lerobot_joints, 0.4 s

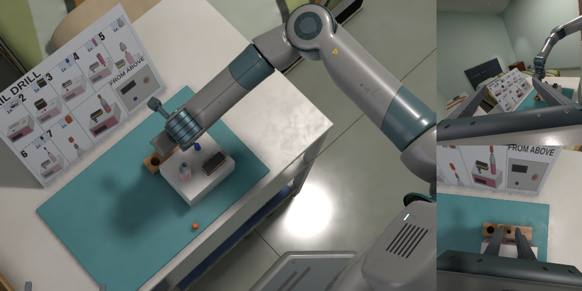R joints 88 12 -113 91 -111 67 94, 653 -4 82, 28 -3 -96, -10 -99 0, 33. L joints 3 33 47 122 105 -81 135, 489 414 388, 70 -71 -7, -70 -68 -21, 128. Torso joints 719. Camera 178 327 1721, 22 -23 -95, -72 -70 1
{"right_j1.pos": 87.8, "right_j2.pos": 11.8, "right_j3.pos": -112.6, "right_j4.pos": 91.4, "right_j5.pos": -111.0, "right_j6.pos": 67.0, "right_j7.pos": 93.8, "right_grip.pos": 26, "left_j1.pos": 3.1, "left_j2.pos": 33.2, "left_j3.pos": 46.8, "left_j4.pos": 122.3, "left_j5.pos": 104.6, "left_j6.pos": -80.7, "left_j7.pos": 134.7, "left_grip.pos": 100, "t1.pos": 719.2}

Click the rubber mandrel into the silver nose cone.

{"right_j1.pos": 86.0, "right_j2.pos": 11.4, "right_j3.pos": -113.2, "right_j4.pos": 90.0, "right_j5.pos": -112.6, "right_j6.pos": 66.0, "right_j7.pos": 94.0, "right_grip.pos": 26, "left_j1.pos": 3.1, "left_j2.pos": 33.2, "left_j3.pos": 46.8, "left_j4.pos": 122.3, "left_j5.pos": 104.6, "left_j6.pos": -80.7, "left_j7.pos": 134.7, "left_grip.pos": 100, "t1.pos": 719.3}
